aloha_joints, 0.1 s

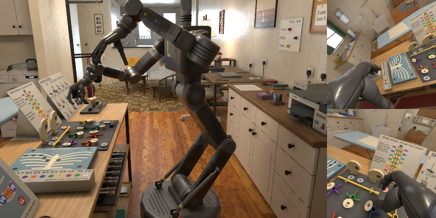R joints 41 20 -39 85 23 -69 61, 574 -96 933, 10 38 -92, 96 -27 0, 30, tips 15 24 124, 24 69 126, 6 69 125, -10 40 66, -22 40 59. L joints 73 70 -45 111 72 -90 35, 424 356 1185, 0 1 -100, -100 0 0, 96, tips 15 12 123, 21 -106 124, 4 -106 125, -13 -107 122, -28 -104 102. Torso joints 366. Base. Camera 557 1439 1297, -29 -92 -27, -95 31 -2
[1.269, 1.215, -0.781, 1.945, 1.262, -1.579, 0.605, 1.00, 0.015, 0.012, 0.123, 0.021, -0.106, 0.124, 0.004, -0.106, 0.125, -0.013, -0.107, 0.122, -0.028, -0.104, 0.102, 0.722, 0.343, -0.689, 1.487, 0.403, -1.196, 1.064, 0.31, 0.015, 0.024, 0.124, 0.024, 0.069, 0.126, 0.006, 0.069, 0.125, -0.010, 0.040, 0.066, -0.022, 0.040, 0.059, 0.366, 0.000, 0.000, 0.000]

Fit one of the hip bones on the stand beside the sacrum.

[1.268, 1.216, -0.781, 1.945, 1.263, -1.579, 0.605, 1.00, 0.015, 0.012, 0.123, 0.021, -0.106, 0.124, 0.004, -0.106, 0.125, -0.013, -0.107, 0.122, -0.028, -0.104, 0.102, 0.865, 0.249, -0.674, 1.165, 0.452, -1.065, 0.949, 0.31, 0.015, 0.024, 0.124, 0.023, 0.068, 0.126, 0.006, 0.068, 0.125, -0.011, 0.040, 0.066, -0.021, 0.040, 0.058, 0.366, 0.000, 0.000, 0.000]
